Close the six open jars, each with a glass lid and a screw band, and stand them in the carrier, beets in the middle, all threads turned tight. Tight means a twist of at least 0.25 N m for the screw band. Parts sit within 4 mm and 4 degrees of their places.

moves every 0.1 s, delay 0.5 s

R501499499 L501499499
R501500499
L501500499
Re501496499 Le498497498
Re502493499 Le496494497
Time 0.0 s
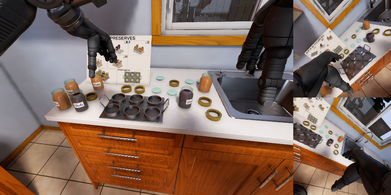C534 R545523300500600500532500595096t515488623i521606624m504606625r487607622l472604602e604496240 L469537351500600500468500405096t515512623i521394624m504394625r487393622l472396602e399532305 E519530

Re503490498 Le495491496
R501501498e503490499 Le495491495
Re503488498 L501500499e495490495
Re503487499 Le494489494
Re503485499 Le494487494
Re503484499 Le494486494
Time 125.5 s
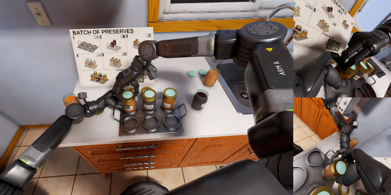C549 R482612352500600500401500490054t515512624i523582625m506581625r490541557l478542551e576538334 L481622351596528498498499400059t515490624i524416626m506416625r490457556l478458551e405607255 E480550

R500499498500526500500
R500499499500527500500
R500499499500527501500
R500499499500533501500e492511505
R500499499500545500500
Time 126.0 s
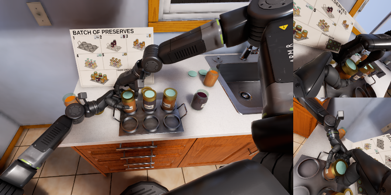C549 R482612351500600500405500531054t515512624i523582625m506581625r490542556l478542551e571524331 L481622351596528498498499400059t515490624i524416626m506416625r490457556l478458551e405607255 E480550

R500499499500556500500e463505507
R499499499500561500500
R499498499501561500500e448505504
R500498499501561500500e446507501
R500499500500560500500
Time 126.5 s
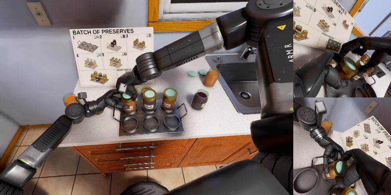C549 R482613351500600500431500573054t514512624i523582625m506581625r490542556l478542551e568528333 L481622351596528498498500400059t515490624i524416626m506416625r490457556l478458551e405607255 E480550

R500499499500561500500e453513497
R500498499500557500500
R500498499500548500500
R501499499500537500500
R501498499500528500500t511535492m499481495r499501499
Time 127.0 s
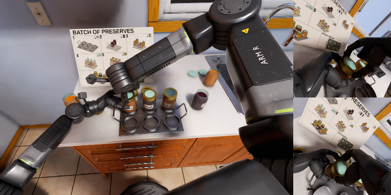C549 R482613351500600500525500597054t514512624i523582625m506581625r490542556l478542551e545532335 L481622351596528498498500400059t515490624i524416626m506416625r490457556l478458551e405607255 E480550

R501498498499519500500t515533493i497485498
R501498498499510500500t518532494m498481495
Rt520530494i497486498m498482495
Rt521530495m497482496
Rt521529495i496487498 Lt506466493i497519497
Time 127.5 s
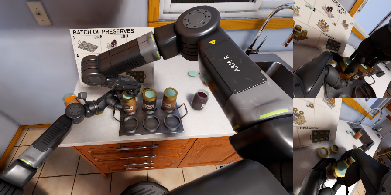C549 R482613351500600501587500549053t505513623i525580625m508582625r490542556l478542551e533538334 L481622351596528497497499400059t514490624i524416626m507416626r490457556l478458551e406607255 E480550

Rt514524497i497489499m498486497 Lt505472496i498516498m499516497
Rt505509500i499496500m500495499 Lt502490499i499506499m500506499
Rt498500500i501500500m501501500 Lt500501500i501500500m501500500
Rt498499500i500501500m501502500 Lt499501500i501499500m500499500
R500497499i500502500m501502500 L500499499t499501500i500498500m500498500
